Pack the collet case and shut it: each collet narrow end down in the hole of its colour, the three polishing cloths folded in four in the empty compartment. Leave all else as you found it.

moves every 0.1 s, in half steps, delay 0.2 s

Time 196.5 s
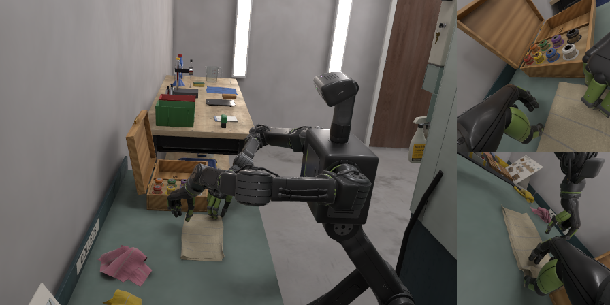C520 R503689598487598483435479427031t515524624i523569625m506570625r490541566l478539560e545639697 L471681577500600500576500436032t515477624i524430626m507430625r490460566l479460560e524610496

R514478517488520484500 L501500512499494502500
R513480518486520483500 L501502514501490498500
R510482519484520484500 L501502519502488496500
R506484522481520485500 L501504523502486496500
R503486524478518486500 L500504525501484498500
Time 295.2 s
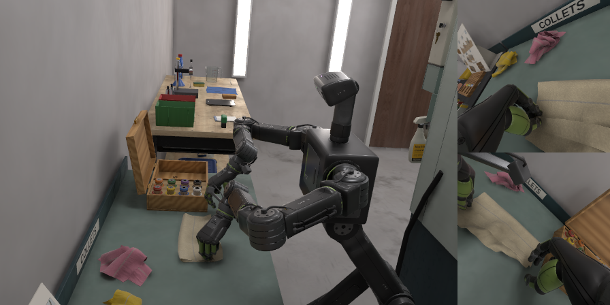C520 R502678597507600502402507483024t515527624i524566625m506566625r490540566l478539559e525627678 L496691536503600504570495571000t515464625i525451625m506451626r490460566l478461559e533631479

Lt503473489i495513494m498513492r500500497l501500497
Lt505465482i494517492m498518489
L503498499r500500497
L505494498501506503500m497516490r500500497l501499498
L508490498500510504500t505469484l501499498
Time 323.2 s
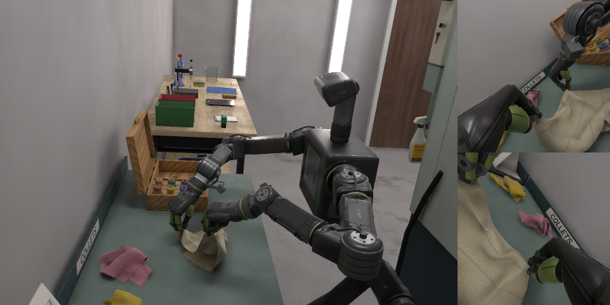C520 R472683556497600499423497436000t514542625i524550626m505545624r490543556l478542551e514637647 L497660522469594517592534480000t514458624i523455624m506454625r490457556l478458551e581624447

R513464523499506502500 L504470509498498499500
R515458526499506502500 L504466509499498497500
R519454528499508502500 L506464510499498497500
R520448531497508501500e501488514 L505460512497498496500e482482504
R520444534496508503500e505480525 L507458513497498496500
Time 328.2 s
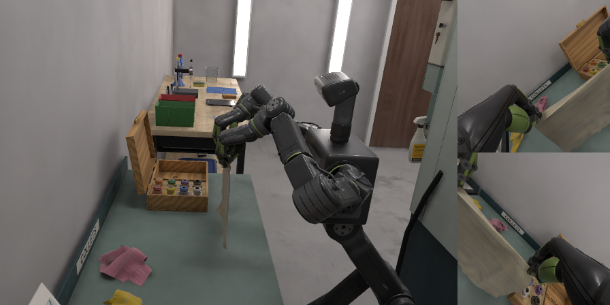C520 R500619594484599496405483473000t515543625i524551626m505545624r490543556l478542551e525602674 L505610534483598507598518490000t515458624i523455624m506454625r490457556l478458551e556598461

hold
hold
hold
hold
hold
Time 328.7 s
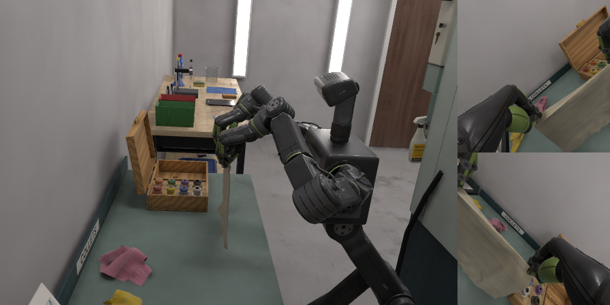C520 R500619594484599496405483473000t515543625i524551626m505545624r490543556l478542551e525602674 L505610534483598507598518490000t515458624i523455624m506454625r490457556l478458551e556598461

hold
hold
hold
hold
hold
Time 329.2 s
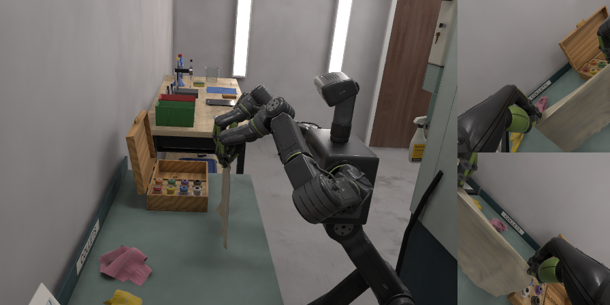C520 R500619594484599496405483473000t515543625i524551626m505545624r490543556l478542551e525602674 L505610534483598507598518490000t515458624i523455624m506454625r490457556l478458551e557598461

hold
hold
hold
R495498502 L496498500
R487498502 L487500500
R484500500 L479502500499500497500
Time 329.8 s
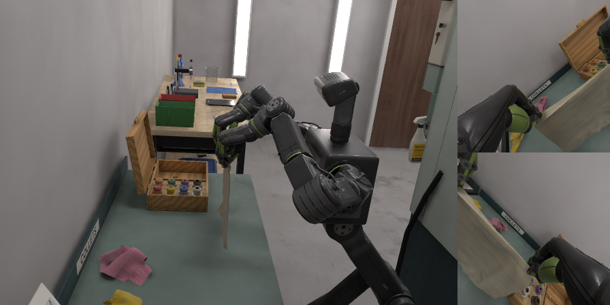C520 R500619594484599496405483473000t515543625i524551626m505545624r490543556l478542551e525602674 L505610534483598507598518490000t515458624i523455624m506454625r490457556l478458551e556599461

R479500500 L478502499
R475498500501500498500 L475500500
R473498499 L470500497500500500500e493500505
R470498500 L465502497499500497500e490500506
R466498500499500497500 L462502498e485500510
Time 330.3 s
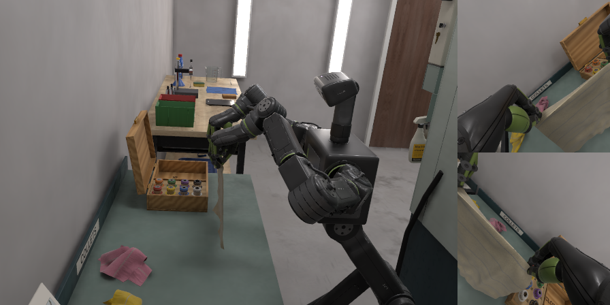C520 R495619594485599496405484473000t515543625i524551626m505545624r490543556l478542551e524603674 L499611534484598507598517490000t515458624i523455624m506454625r490457556l478458551e554599462

R462498500 L458504498
R460500499501500498500 L456504497501500498500
R460500499501500498500 L456504497499500497500
R462498500 L456504497499500497500
R462498500501500498500 L456504497
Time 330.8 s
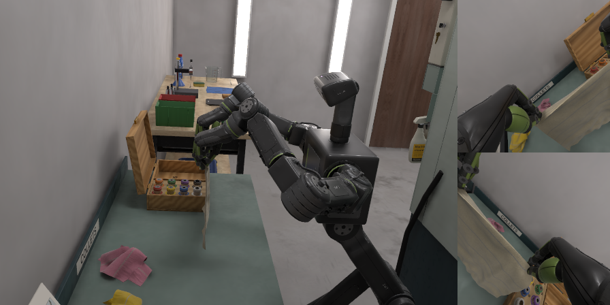C520 R483620593487599497405487473000t515543625i524551626m505545624r490543556l478542551e523605671 L486613533487599507598514489000t515458624i523455624m506454625r490457556l478458551e549600465

R460498499 L457502499500500500500
R460498499499500497500 L456502497499498497500
R460498499 L456504497
R462500500 L456504497498500499500
R462498500501502498500 L456504497498500499500
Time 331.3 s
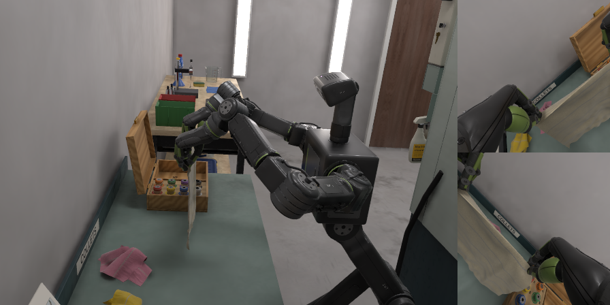C520 R472620592490599498404490473000t515543625i524551626m505545624r490543556l478542551e521605668 L474614532490599507599511490000t515458624i523455624m506454625r490457556l478458551e544601470

R462498498 L458502498499500497500
R464498499501500498500 L461502497
R469500499 L464502499
R472498501 L469502499500500500500
R475498500500500500500 L473500499
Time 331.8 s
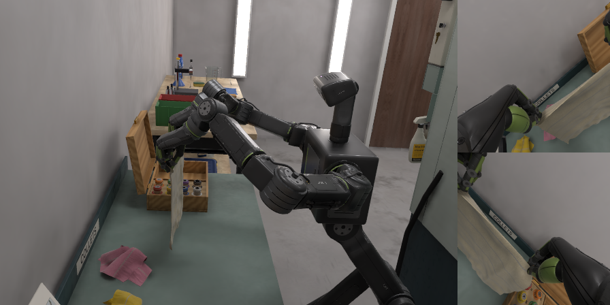C520 R461620592492600499404492473000t515543625i524551626m505545624r490543556l478542551e518605663 L461616532492599506599509489000t515458624i523455624m506454625r490457556l478458551e538601476

R479498500 L478500499500500500500
R484496500500500500500 L480500498
R487496500 L485500499499500497500
R491498500 L491500500
R495498502500500500500 L494500499
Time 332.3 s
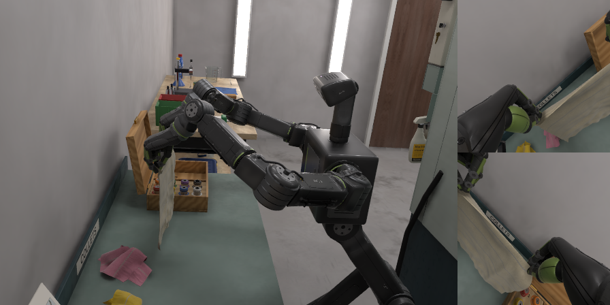C520 R454620592493600499404493473000t515543625i524551626m505545624r490543556l478542551e517605659 L454617531493600506599508489000t515458624i523455624m506454625r490457556l478458551e535601480

hold
hold
hold
hold
R501498503
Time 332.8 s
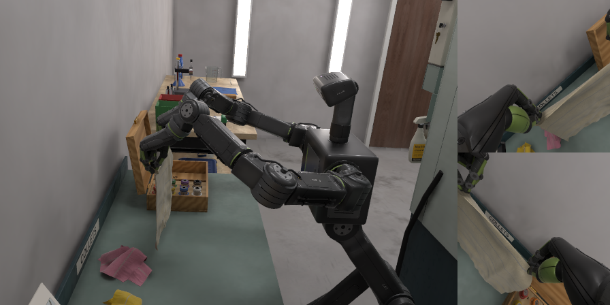C520 R453621591493600499404493473000t515543625i524551626m505545624r490543556l478542551e517605659 L453617531494600506599507489000t515458624i523455624m506454625r490457556l478458551e534601480

hold
hold
hold
R512512502 L512510502
R523526503 L521524502
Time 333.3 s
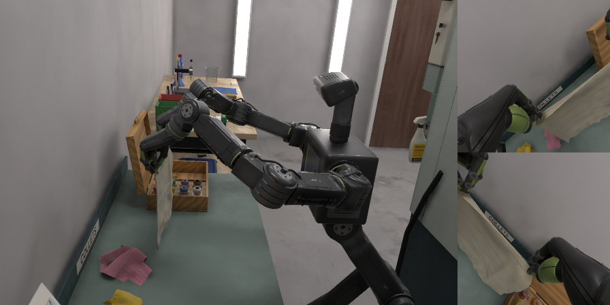C520 R453621592493600499404493473000t515543625i524551626m505545624r490543556l478542551e517605659 L453617531494600506599507489000t515458624i523455624m506454625r490457556l478458551e534601480

R529534505 L529534502
R532536504 L535536503
R537536504 L539536503
R541534504 L539532503
R543530505 L541530504
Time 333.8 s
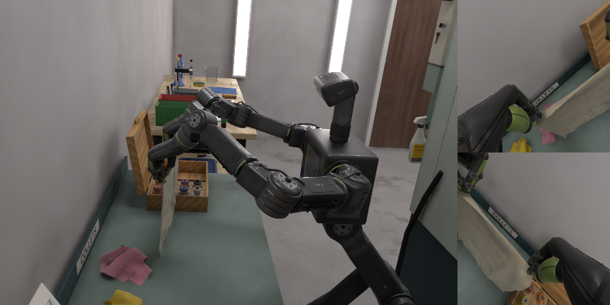C520 R460630592493600499404493473000t515543625i524551626m505545624r490543556l478542551e518610665 L460626532493600506599507489000t515458624i523455624m506454625r490457556l478458551e538606474

R545530506 L544530503500500500500
R544530503 L544530503
R543530505 L544530503
R543530505 L544530503
R543532505 L543530505e518508483
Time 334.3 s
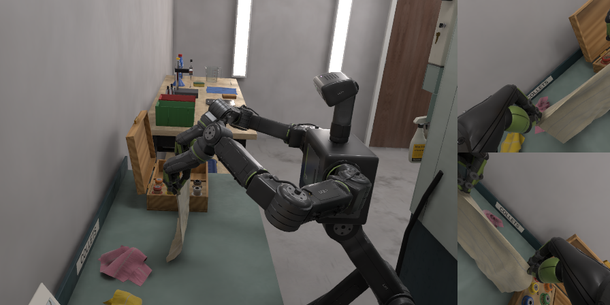C520 R471638593493600499404493473000t515543625i524551626m505545624r490543556l478542551e521614671 L471635532493600506599508489000t515458624i523455624m506454625r490457556l478458551e544610467

R541532504 L541530504e518508484
R541532504 L541530504e518512483
R541532504 L541532504e518512484
R538534505 L539534503
R537534504 L538534502
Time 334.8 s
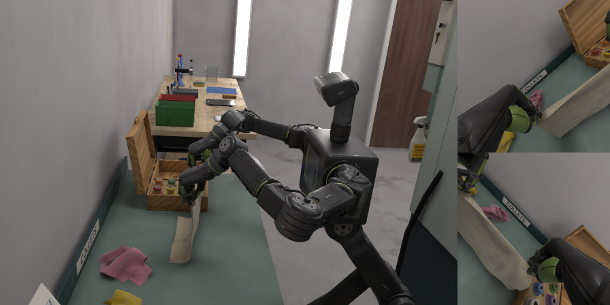C520 R483648593493600499404493473000t515543625i524551626m505545624r490543556l478542551e523619675 L482644533493600506599508489000t515458624i523455624m506454625r490457556l478458551e549613462

R537536504 L538536502
R537536504 L537536504
R538536505 L537536504
R538538505 L538536502
R537536504 L538536502
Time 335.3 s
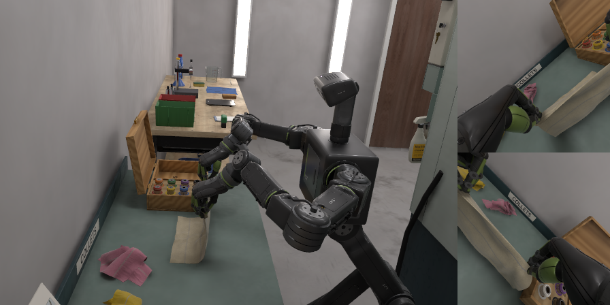C520 R491657594493600498404493473000t515543625i524551626m505545624r490543556l478542551e524623677 L491653534493600506599508489000t515458624i523455624m506454625r490457556l478458551e553616459

R535538503 L535536503
R528538504 L526536503
R504532502 L500536500
R479526500 L475530500
R466524500 L460526499
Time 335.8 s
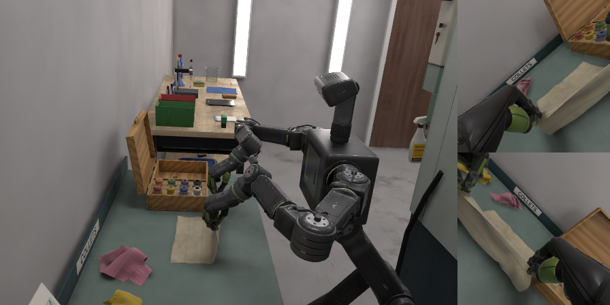C520 R500667594493600498404493473000t515543625i524551626m505545624r490543556l478542551e525628679 L499664534493600506599507489000t515458624i523455624m506454625r490457556l478458551e556621457

R462522500 L456524497
R464524499500500500500 L457526495
R467526498 L462528495
R467530498 L463530496
R466530500 L462532498
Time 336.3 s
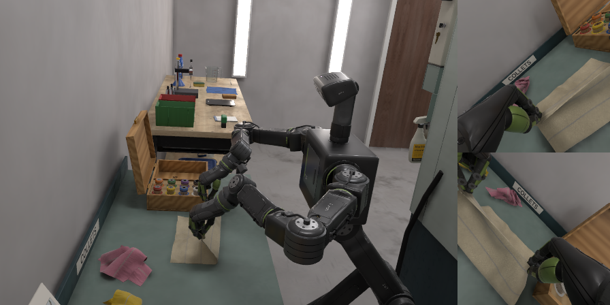C520 R489676594493600499404493473000t515543625i524551626m505545624r490543556l478542551e526633678 L487673533494600506599507489000t515458624i523455624m506454625r490457556l478458551e552625460

R466530500 L462532498
R469528499 L465528497
R478520499 L477520497
R487510500 L486512497
R495504502 L494504499
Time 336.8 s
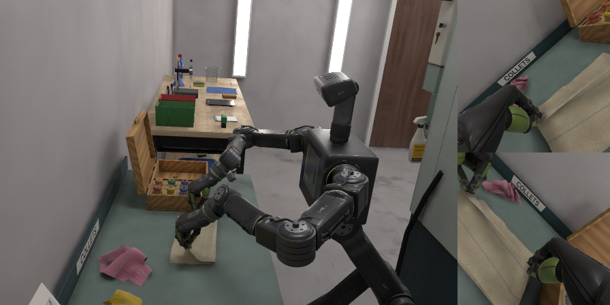C520 R481684593493600499404493473000t515543625i524551626m505545624r490543556l478542551e525637677 L478681533494600506599507489000t515458624i523455624m506454625r490457556l478458551e548629463

hold
hold
hold
R493498501501500498500 L491500500498500499500e494494503
R486498501500500496500 L480502498499500497500e484492512
R481496501500500496500 L477502497500500496500
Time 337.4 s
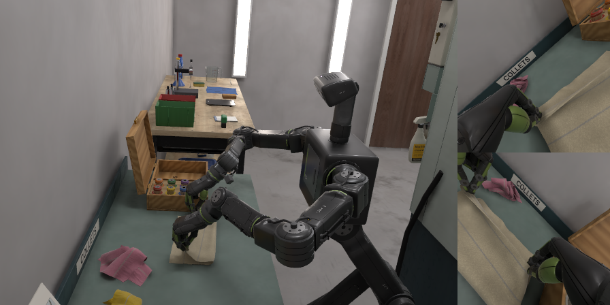C520 R480685593493600499404493473000t515543625i524551626m505545624r490543556l478542551e525637676 L477682533494600506599507489000t515458624i523455624m506454625r490457556l478458551e547629463

R481498501500500496500 L477502497500500496500
R481498501502500496500 L479502498497500496500
R483500502502500496500 L479504498497500496500
R485502503502502496500 L479506498497498496500
R487506502500504496500 L481510497497496496500
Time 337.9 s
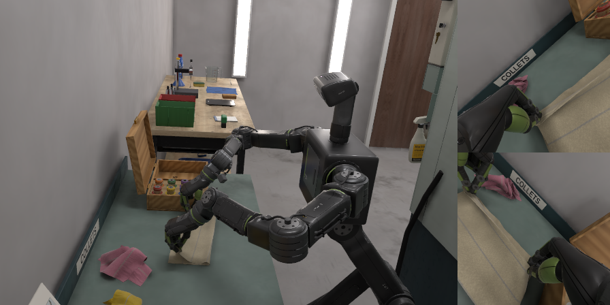C520 R475685593498600500404498473000t515543625i524551626m505545624r490543556l478542551e524636674 L471684533498600505599503489000t515458624i523455624m506454625r490457556l478458551e543629467

R490510501500504496500 L486514497497496496500
R494514503501504498500 L486516497497496496500
R496516503501504498500 L490516497
R496518503 L495518497498498499500
R499514502 L496514495
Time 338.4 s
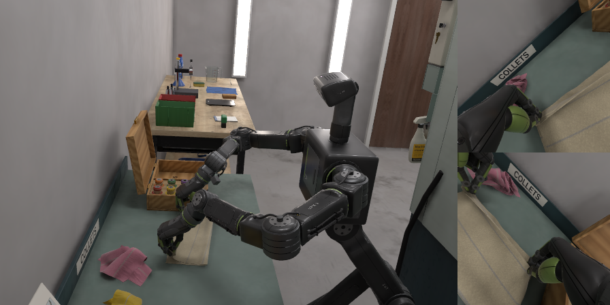C520 R472689593501600501403501476000t515543625i524551626m505545624r490543556l478542551e523637672 L466688532501600504600499492000t515458624i523454624m506454625r490457556l478458551e540630470

R501508503 L497508496
hold
hold
hold
hold
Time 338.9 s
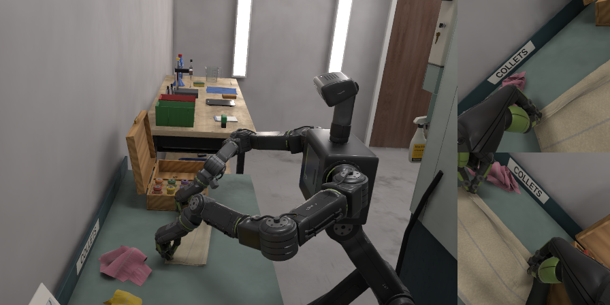C520 R472692593502600501403502477000t515544625i524551626m505545624r490543556l478542551e523638671 L465691532501600504600499492000t515458624i523454624m506454625r490457556l478458551e540631471

R499500502t504531484i495482492m499489493 Lt504471486i496513494m498514491
R496500503t502517491i498492496m500499497r500499502l500499501 L501496498t502484492i499503498m500503496r500501502l501501502
Rt501494499i500508500m501510500r500499504l501499503 Lt501505499i502488501m500488499r500501503l501503504
R497498501t501486500i501516500m501524504r500498509l501498507 L499496497t500517501i501481501m500483500r500501506l500501505
R496498500t500480501i500516499m501519502l501498507 Lt499519502i501485501m500482501r500501505l500501504
R496498498t499481500i498513498m500516501 L500494500t498519501i499486500m500484500
R498498499t499492500i499505499m500510500r500500502l500500502 L501494503t499506500i499494500m500493500r500500502l500500502
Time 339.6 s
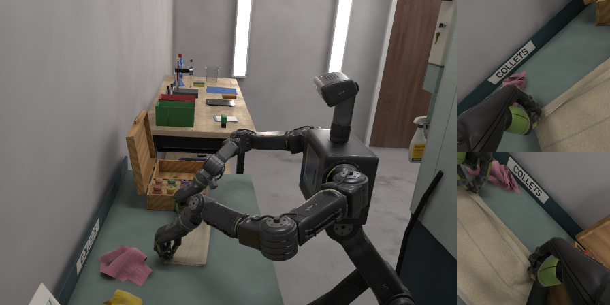C520 R471692593502600501403502477002t516540623i525559626m506555624r490541561l479540554e522639671 L465691532502600503600499492001t517460623i524444625m506444624r490459560l478460555e540631471

R498498499i499500500 Lt500500499i499498500m500499500r500500502
R496498498t500501501i500497501m500504501 Lt500497500r500500502l500500502
R496498498t501507499i500499500m500499500 L502496501r500500502
Rt501514497i500497499m500494499r500500497l500500498 Ll501500501
Rt501518495i499494498m500491498 Ll501500501
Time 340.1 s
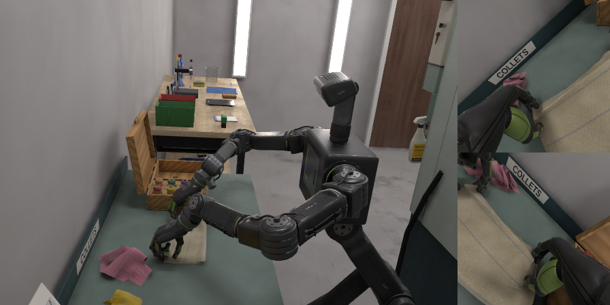C520 R469692593502600501403502477031t515524624i523570626m506571625r490541566l479539559e522639670 L465691532502600503600499492027t515474624i523432626m506432625r490459564l478460558e539631471

Rt501512497i499496499m500493498r500500497l501500497 Lr500501501l501501501
Rt500503500i500498500m500497500r500500497
Rt500496502i500501501m500501501l501501498
Rt499495502r500500497l500500498
Rt499495502r500500497l500500498
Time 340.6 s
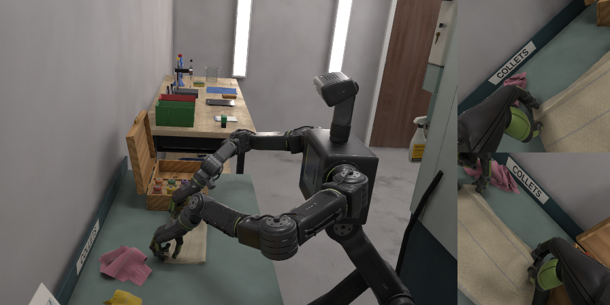C520 R469692593502600501403502477009t516540621i523565624m506563623r490541562l479539556e522639670 L464690532502600503600499492026t515474624i523433626m506432625r490460566l479461560e540631471

Ri501500500r500501498l500501498
Rt500497501m500500501r500501500l500501500 Lt500503500i500497499m500498500
R502494501t500497501i501502500m500502501 L502494501t500505500i500495499m500495500
R501488503t500491501i500505501m500506501r500499504l500500503 L502490501i500495500
R499478502t500487501i500507501m500510501r500499505l500500503 L503480499
